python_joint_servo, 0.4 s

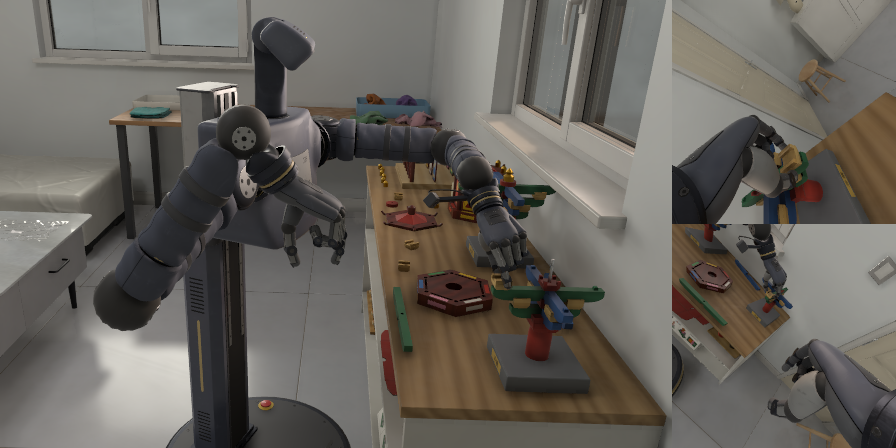R joints 8 71 44 121 103 -108 -4, 341 -401 332, 1 0 -100, 82 57 0, 29, tips 15 16 125, 15 77 126, 7 43 74, -10 40 66, -22 39 59. L joints 88 21 -86 94 65 -49 11, 590 -71 205, 32 -4 -95, -41 90 -18, 20, tips 14 -21 124, 15 -69 125, 7 -44 66, -10 -42 59, -22 -41 54. Torso joints 616. Base. Camera 674 -1157 694, -35 87 -35, 92 38 3
right.servo_j([0.144, 1.231, 0.768, 2.107, 1.800, -1.877, -0.064])
right.gripper.move(0.029)
right.move_thumb(0.015, 0.016, 0.125)
right.move_index(0.015, 0.077, 0.126)
right.move_middle(0.007, 0.043, 0.074)
right.move_ring(-0.010, 0.040, 0.066)
right.move_little(-0.022, 0.039, 0.059)
left.servo_j([1.542, 0.372, -1.507, 1.636, 1.128, -0.847, 0.199])
left.gripper.move(0.020)
left.move_thumb(0.014, -0.021, 0.124)
left.move_index(0.015, -0.069, 0.125)
left.move_middle(0.007, -0.044, 0.066)
left.move_ring(-0.010, -0.042, 0.059)
left.move_little(-0.022, -0.041, 0.054)
torso.move(0.616)
base.move(0.000, 0.000, 0.000)

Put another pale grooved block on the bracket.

right.servo_j([0.144, 1.231, 0.769, 2.108, 1.800, -1.877, -0.063])
right.move_little(-0.021, 0.040, 0.059)
left.servo_j([1.605, 0.406, -1.467, 1.685, 1.158, -0.946, 0.271])
left.gripper.move(0.035)
left.move_thumb(0.015, -0.013, 0.124)
left.move_index(0.015, -0.081, 0.125)
left.move_middle(0.007, -0.044, 0.072)
left.move_ring(-0.010, -0.041, 0.062)
left.move_little(-0.022, -0.040, 0.058)
